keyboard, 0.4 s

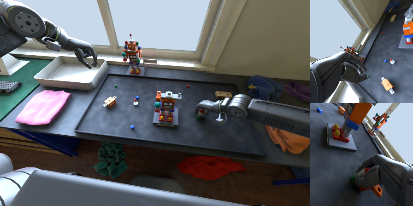R 235 517 324, -6 100 1, -61 -4 79, 8, tips 13 29 104, 20 50 106, 5 49 104, -9 36 47, -18 35 43. L -256 274 407, 0 100 0, -61 0 -79, 6, tips 13 -30 105, 20 -48 106, 5 -49 105, -8 -34 56, -18 -33 50. Base. Camera 555, 0 79 61, 100 0 0

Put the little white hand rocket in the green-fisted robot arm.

R> f1 x8 thumb 0 4 -1 index -1 -3 0 middle 0 -1 0 L> x1
